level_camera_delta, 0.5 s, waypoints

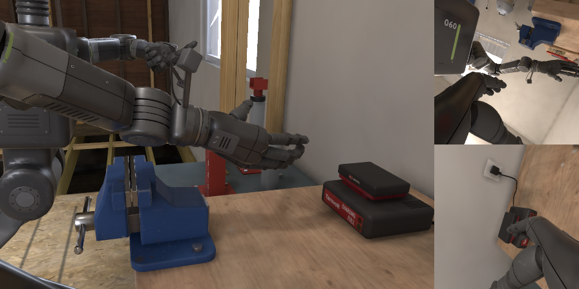R 99 157 581, 60 0 80, 72 43 -55, 96, tips 15 -12 123, 21 106 124, 4 106 125, -13 107 122, -28 104 102. L -98 68 906, 61 -35 -71, 62 -35 70, 96, tips 15 12 123, 21 -106 124, 4 -106 125, -13 -107 122, -28 -104 102. Base. Camera 501, 1 32 95, 100 -2 0

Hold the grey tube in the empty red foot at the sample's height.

R500500500 L484515503508506490500m500500500
